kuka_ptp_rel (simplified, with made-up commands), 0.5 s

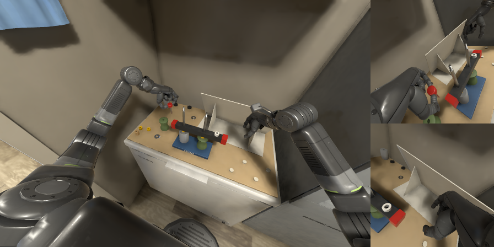R joints 54 25 -43 100 44 -84 44, 533 -68 1062, -5 25 -97, 99 17 0, 31, tips 16 15 124, 15 79 125, 6 43 74, -10 40 66, -22 39 59. L joints 41 48 -11 96 77 -84 -7, 505 306 1107, 1 -24 -97, -85 50 -14, 11, tips 17 -29 107, 18 -64 108, 7 -45 63, -10 -43 56, -22 -41 51. Torso joints 385. Base. Head 23 44. Camera 68 35 1481, 66 29 -70, 40 -92 0

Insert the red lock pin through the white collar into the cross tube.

R: PTP_REL {A1 -0.01, A2 0.01, A3 -0.01, A4 0.15, A5 -0.04, A6 -0.08, A7 0.09}
R: GRIP(31.7)
L: PTP_REL {A1 15.36, A2 -11.53, A3 -8.49, A4 -16.66, A5 6.50, A6 -9.10, A7 -14.84}
L: GRIP(0.0)
